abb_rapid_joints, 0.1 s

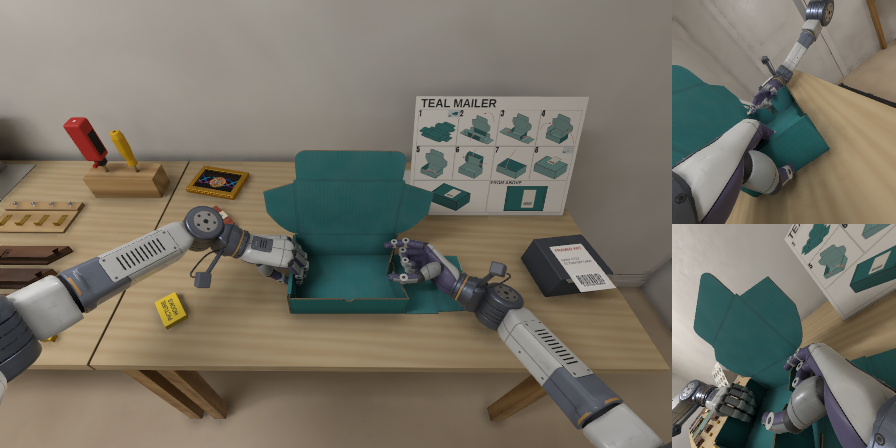R joints 11 32 -28 80 140 -37 -21, 540 -120 75, -1 100 -3, 100 1 -1, 47, tips 18 4 124, 15 89 125, 6 43 74, -10 40 66, -21 39 59. L joints 48 40 -69 79 117 -53 -80, 520 97 31, 0 -31 -95, 1 95 -31, 4, tips 16 -39 122, 21 -58 124, 5 -58 124, -12 -60 121, -28 -64 109. Torso joints 691. Base. Head 0 48. Camera 126 0 651, 67 0 -74, 0 -100 0
T_ROB_R: MoveAbsJ [10.9,32.3,-28.4,79.6,139.7,-37.0,-20.7], vmax, fine, tool0;
T_ROB_R: g_MoveTo 47.1;
T_ROB_R: Set_thumb [18.0,4.0,124.1];
T_ROB_R: Set_index [15.0,88.8,125.1];
T_ROB_R: Set_middle [6.3,43.3,74.0];
T_ROB_R: Set_ring [-10.0,40.1,65.7];
T_ROB_R: Set_little [-21.3,39.5,59.2];
T_ROB_L: MoveAbsJ [48.3,39.7,-69.3,78.8,117.1,-52.8,-80.3], vmax, fine, tool0;
T_ROB_L: g_MoveTo 4.1;
T_ROB_L: Set_thumb [15.9,-39.0,121.9];
T_ROB_L: Set_index [21.3,-58.0,124.1];
T_ROB_L: Set_middle [4.6,-58.3,124.0];
T_ROB_L: Set_ring [-12.4,-60.2,120.6];
T_ROB_L: Set_little [-27.6,-63.7,109.3];
Set_torso [691.4];
Set_base [0.0,0.0,0.0];
Set_head [0.1,48.0];

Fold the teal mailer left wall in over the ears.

T_ROB_R: MoveAbsJ [11.0,32.0,-28.9,78.0,139.6,-37.2,-20.4], vmax, fine, tool0;
T_ROB_R: g_MoveTo 47.4;
T_ROB_R: Set_thumb [11.2,5.1,124.0];
T_ROB_R: Set_index [8.1,91.2,123.6];
T_ROB_R: Set_ring [-10.1,40.4,66.2];
T_ROB_R: Set_little [-21.1,39.4,60.0];
T_ROB_L: MoveAbsJ [47.6,39.9,-68.3,78.3,118.6,-52.7,-81.4], vmax, fine, tool0;
T_ROB_L: g_MoveTo 0.0;
T_ROB_L: Set_thumb [17.8,-61.1,111.9];
T_ROB_L: Set_index [20.3,-45.0,119.1];
T_ROB_L: Set_middle [4.8,-51.7,120.7];
T_ROB_L: Set_ring [-12.4,-57.6,120.2];
T_ROB_L: Set_little [-27.5,-59.8,109.0];
Set_base [0.0,0.1,0.0];
